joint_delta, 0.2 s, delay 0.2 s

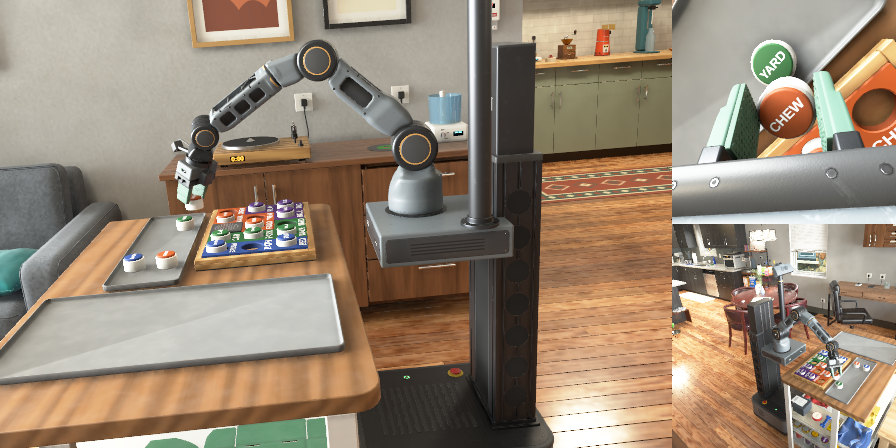R joints 7 39 85 -22 36 -134, 644 -107 898, 34 -26 -90, -61 -80 0, 44. Torso joints 440. Base. Camera 337 1562 1291, -4 -96 -29, -100 6 -7

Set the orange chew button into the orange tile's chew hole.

R565409672488409468490
